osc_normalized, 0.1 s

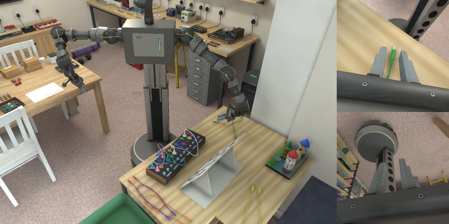R 218 -509 1034, -24 20 -95, -62 -79 -1, 24. L 261 523 856, -19 -80 -57, -97 23 0, 25. Base. Camera 1806 289 2115, -78 -8 -62, -8 100 -2

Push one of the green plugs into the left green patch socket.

[0.000, 0.000, 0.000, 0.000, 0.000, 0.000, 0.57, -0.013, -0.014, -0.030, 0.000, 0.000, 0.000, 0.55, 0.000, 0.000, 0.000]
